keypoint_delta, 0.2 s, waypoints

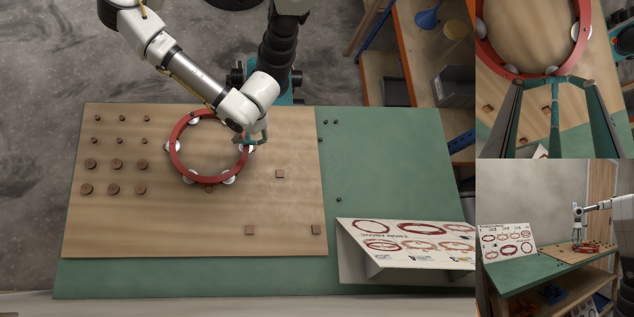R 85 945 391, 0 100 1, 84 0 54, 0, tips 0 -4 199, 4 4 200, -5 3 199. Base. Camera 1020, 5 94 33, 100 -6 0

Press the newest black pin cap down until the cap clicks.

R544484517496501496505501503t500492500i506502499m494502499 B500500500
